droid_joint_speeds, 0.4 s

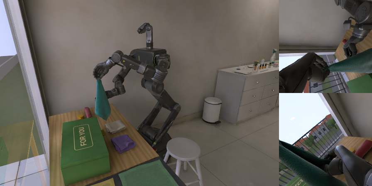R joints 47 -2 -72 76 145 73 -17, 597 115 919, 79 56 -26, 58 -82 0, 0, tips 15 42 123, 23 56 126, 4 54 125, -13 49 122, -27 51 109. L joints 81 44 -58 91 90 -62 -64, 593 157 1102, 65 -3 -76, 5 100 0, 0, tips 20 -44 122, 20 -60 126, 4 -50 123, -13 -50 121, -28 -53 110. Torso joints 298. Base. Camera 1001 1274 1419, -53 -77 -35, -82 57 -1

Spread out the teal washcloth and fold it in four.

[0.02, 0.17, -0.08, 0.10, -0.13, -0.27, 0.09, 1.00, 0.000, 0.000, 0.000, 0.000, 0.000, 0.000, 0.000, 0.000, 0.000, 0.000, 0.000, 0.000, 0.000, 0.000, 0.000, -0.02, 0.09, 0.02, 0.17, -0.01, 0.00, 0.08, 1.00, 0.000, 0.000, 0.000, 0.000, 0.000, 0.000, 0.000, 0.000, 0.000, 0.000, 0.000, 0.000, 0.000, 0.000, 0.000, 0.000, 0.000, 0.000, 0.000]
